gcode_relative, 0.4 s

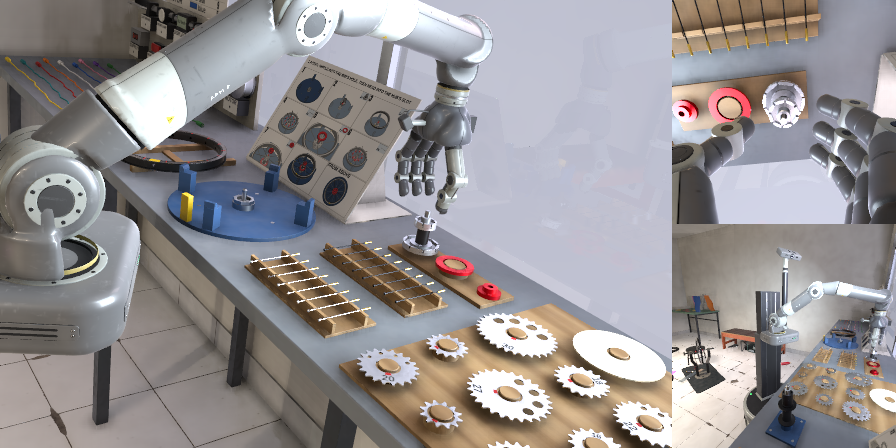R 676 333 132, 0 0 -100, -30 95 0, 62, tips 0 -44 176, 30 42 178, 0 41 178, -30 41 178. Base. Camera 231 -864 552, 21 90 -38, 98 -16 15

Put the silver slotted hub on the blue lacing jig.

G91 G1 X3.8 Y1.7 Z-26.0 A0.0 B0.0 C18.0 S62.1
